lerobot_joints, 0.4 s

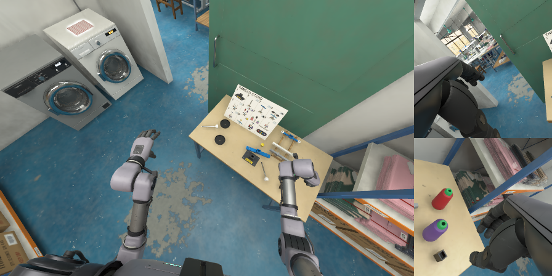R joints 5 16 80 -22 -89 81, 399 -495 294, -15 -2 -99, 8 -100 0, 33, tips 15 23 125, 23 71 126, 5 70 125, -11 40 66, -27 37 59. L joints -22 2 137 -5 -53 5, 408 292 476, 43 6 -90, -90 -4 -43, 96, tips 15 12 123, 26 -105 124, 5 -106 125, -16 -106 122, -40 -102 103. Torso joints 726. Base. Head 9 67. Camera 218 10 1095, 39 6 -92, 16 -99 0
{"right_j1.pos": 5.1, "right_j2.pos": 16.0, "right_j3.pos": 80.5, "right_j4.pos": -22.0, "right_j5.pos": -89.3, "right_j6.pos": 81.2, "right_grip.pos": 34, "right_thumb_x.pos": 15.0, "right_thumb_y.pos": 22.8, "right_thumb_z.pos": 124.8, "right_index_x.pos": 22.6, "right_index_y.pos": 70.9, "right_index_z.pos": 125.9, "right_middle_x.pos": 5.0, "right_middle_y.pos": 70.4, "right_middle_z.pos": 125.5, "right_ring_x.pos": -11.3, "right_ring_y.pos": 40.1, "right_ring_z.pos": 65.8, "right_little_x.pos": -27.0, "right_little_y.pos": 37.2, "right_little_z.pos": 59.3, "left_j1.pos": -22.2, "left_j2.pos": 2.3, "left_j3.pos": 137.0, "left_j4.pos": -4.8, "left_j5.pos": -52.7, "left_j6.pos": 5.1, "left_grip.pos": 100, "left_thumb_x.pos": 15.0, "left_thumb_y.pos": 12.0, "left_thumb_z.pos": 123.1, "left_index_x.pos": 25.9, "left_index_y.pos": -105.5, "left_index_z.pos": 124.4, "left_middle_x.pos": 5.0, "left_middle_y.pos": -106.2, "left_middle_z.pos": 125.3, "left_ring_x.pos": -16.1, "left_ring_y.pos": -106.4, "left_ring_z.pos": 121.7, "left_little_x.pos": -39.7, "left_little_y.pos": -102.0, "left_little_z.pos": 103.2, "t1.pos": 725.9, "forward.pos": 0.0, "left.pos": 0.0, "turn_left.pos": 0.0, "pan.pos": 9.2, "tilt.pos": 66.6}

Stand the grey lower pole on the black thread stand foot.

{"right_j1.pos": 5.1, "right_j2.pos": 16.2, "right_j3.pos": 80.6, "right_j4.pos": -21.7, "right_j5.pos": -89.2, "right_j6.pos": 81.3, "right_grip.pos": 34, "right_thumb_x.pos": 14.9, "right_thumb_y.pos": 22.8, "right_thumb_z.pos": 124.8, "right_index_x.pos": 22.7, "right_index_y.pos": 71.6, "right_index_z.pos": 125.5, "right_middle_x.pos": 5.0, "right_middle_y.pos": 71.1, "right_middle_z.pos": 125.2, "right_ring_x.pos": -11.3, "right_ring_y.pos": 40.1, "right_ring_z.pos": 66.2, "right_little_x.pos": -27.1, "right_little_y.pos": 37.1, "right_little_z.pos": 59.4, "left_j1.pos": -22.0, "left_j2.pos": 1.8, "left_j3.pos": 136.9, "left_j4.pos": -5.0, "left_j5.pos": -52.9, "left_j6.pos": 4.7, "left_grip.pos": 100, "left_thumb_x.pos": 15.0, "left_thumb_y.pos": 11.9, "left_thumb_z.pos": 123.1, "left_index_x.pos": 25.9, "left_index_y.pos": -105.4, "left_index_z.pos": 124.4, "left_middle_x.pos": 5.0, "left_middle_y.pos": -106.2, "left_middle_z.pos": 125.3, "left_ring_x.pos": -16.1, "left_ring_y.pos": -106.3, "left_ring_z.pos": 121.7, "left_little_x.pos": -39.7, "left_little_y.pos": -102.0, "left_little_z.pos": 103.2, "t1.pos": 725.9, "forward.pos": -18.8, "left.pos": 31.7, "turn_left.pos": 7.7, "pan.pos": 9.2, "tilt.pos": 66.6}
